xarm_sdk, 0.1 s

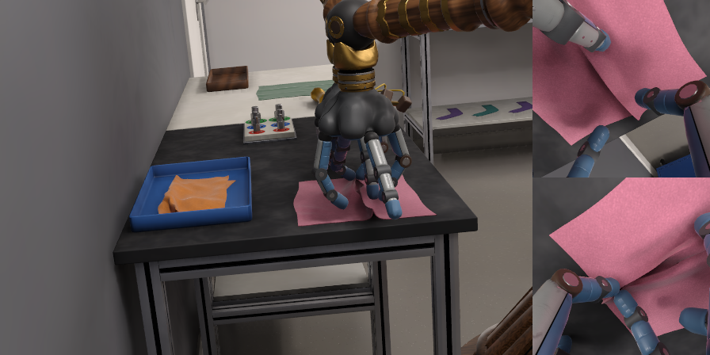R 491 75 816, 3 0 -100, 98 21 3, 0, tips 0 -16 176, 116 0 177, 0 2 173, -116 0 177. L 496 274 839, 1 0 -100, -98 -20 -1, 52, tips 0 36 179, 145 0 159, 0 -36 179, -146 0 158. Base. Camera 644 1527 1255, 1 -96 -28, -100 2 -9
right.set_servo_cartesian([491.2, 75.1, 816.3, 178.1, 0.4, 102.1])
right.set_gripper_position(0)
right.move_thumb(0.0, -16.1, 175.6)
right.move_index(115.7, -0.1, 177.0)
right.move_middle(-0.1, 1.7, 172.9)
right.move_ring(-116.0, -0.2, 176.7)
left.set_servo_cartesian([495.6, 273.7, 838.7, -179.7, 0.1, -78.6])
left.set_gripper_position(227)
left.move_thumb(0.0, 36.0, 178.8)
left.move_index(144.5, 0.0, 159.0)
left.move_middle(-0.1, -35.8, 179.0)
left.move_ring(-145.9, 0.0, 157.6)
base.move(0.0, 0.0, 0.0)

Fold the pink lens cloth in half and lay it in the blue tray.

right.set_servo_cartesian([491.1, 75.1, 816.1, 178.1, 0.4, 102.1])
right.move_thumb(0.0, -12.3, 173.6)
right.move_index(115.9, 0.0, 176.9)
right.move_middle(-0.1, -2.2, 170.5)
right.move_ring(-115.9, -0.2, 176.9)
left.set_servo_cartesian([494.1, 273.4, 832.8, -181.2, 0.3, -78.6])
left.set_gripper_position(229)
left.move_thumb(0.0, 35.6, 179.4)
left.move_index(146.4, 0.0, 157.2)
left.move_middle(-0.2, -36.2, 178.8)
left.move_ring(-145.7, 0.0, 158.3)
